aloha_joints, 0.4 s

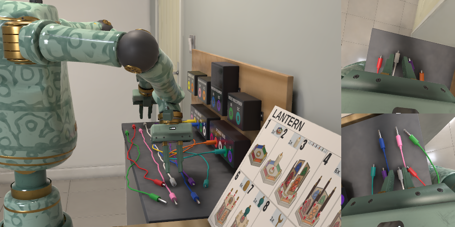R joints 95 38 -119 108 -140 104 -48, 421 -269 49, 0 -42 -91, -100 0 0, 23. L joints 103 55 -130 108 -139 93 -59, 416 400 49, -1 42 -91, 100 0 -1, 23. Torso joints 372. Base. Camera 230 -1344 442, 16 96 -21, 99 -17 0
[1.797, 0.963, -2.269, 1.880, -2.427, 1.619, -1.028, 0.21, 1.659, 0.663, -2.079, 1.876, -2.439, 1.811, -0.846, 0.21, 0.372, 0.000, 0.000, 0.000]

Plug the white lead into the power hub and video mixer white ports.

[1.753, 0.944, -2.263, 1.855, -2.435, 1.590, -1.001, 0.21, 1.624, 0.625, -2.077, 1.853, -2.456, 1.799, -0.812, 0.18, 0.372, 0.000, 0.000, 0.000]
